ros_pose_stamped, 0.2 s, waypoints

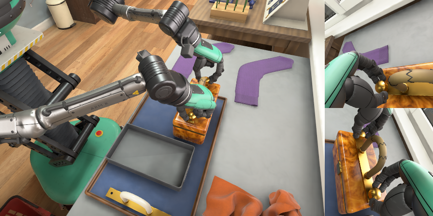R 636 -16 847, 0 0 -100, 70 71 0, 19, tips 16 30 124, 24 65 125, 6 64 124, -10 40 59, -22 40 54. L 652 137 847, 1 0 -100, -93 -37 0, 19, tips 14 -29 124, 24 -61 125, 7 -65 125, -9 -40 59, -22 -40 53. Camera 662 -340 1270, -20 60 -78, 96 29 -3
right_pose: {position: {x: 0.6357, y: -0.0162, z: 0.8473}, orientation: {x: -0.380, y: -0.925, z: -0.002, w: 0.001}}
right_gripper: {position: 0.0188}
right_thumb: {thumb_x: 0.0157, thumb_y: 0.0303, thumb_z: 0.1236}
right_index: {index_x: 0.0236, index_y: 0.0646, index_z: 0.1252}
right_middle: {middle_x: 0.0059, middle_y: 0.0638, middle_z: 0.1242}
right_ring: {ring_x: -0.0098, ring_y: 0.0396, ring_z: 0.0593}
right_little: {little_x: -0.0217, little_y: 0.0400, little_z: 0.0538}
left_pose: {position: {x: 0.6519, y: 0.1374, z: 0.8467}, orientation: {x: -0.826, y: 0.563, z: -0.003, w: 0.000}}
left_gripper: {position: 0.0186}
left_thumb: {thumb_x: 0.0140, thumb_y: -0.0294, thumb_z: 0.1241}
left_index: {index_x: 0.0238, index_y: -0.0613, index_z: 0.1251}
left_middle: {middle_x: 0.0066, middle_y: -0.0646, middle_z: 0.1251}
left_ring: {ring_x: -0.0093, ring_y: -0.0404, ring_z: 0.0588}
left_little: {little_x: -0.0216, little_y: -0.0397, little_z: 0.0530}

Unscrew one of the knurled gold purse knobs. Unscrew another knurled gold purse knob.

right_pose: {position: {x: 0.6357, y: -0.0152, z: 0.8477}, orientation: {x: -0.486, y: -0.874, z: -0.002, w: 0.001}}
right_gripper: {position: 0.0217}
right_thumb: {thumb_x: 0.0157, thumb_y: 0.0293, thumb_z: 0.1236}
right_index: {index_x: 0.0237, index_y: 0.0658, index_z: 0.1252}
right_middle: {middle_x: 0.0059, middle_y: 0.0667, middle_z: 0.1242}
right_ring: {ring_x: -0.0099, ring_y: 0.0394, ring_z: 0.0596}
right_little: {little_x: -0.0214, little_y: 0.0401, little_z: 0.0542}
left_pose: {position: {x: 0.6511, y: 0.1374, z: 0.8463}, orientation: {x: -0.707, y: 0.708, z: 0.000, w: 0.003}}
left_gripper: {position: 0.0210}
left_thumb: {thumb_x: 0.0141, thumb_y: -0.0282, thumb_z: 0.1239}
left_index: {index_x: 0.0238, index_y: -0.0623, index_z: 0.1251}
left_middle: {middle_x: 0.0061, middle_y: -0.0650, middle_z: 0.1249}
left_ring: {ring_x: -0.0094, ring_y: -0.0404, ring_z: 0.0592}
left_little: {little_x: -0.0214, little_y: -0.0395, little_z: 0.0529}
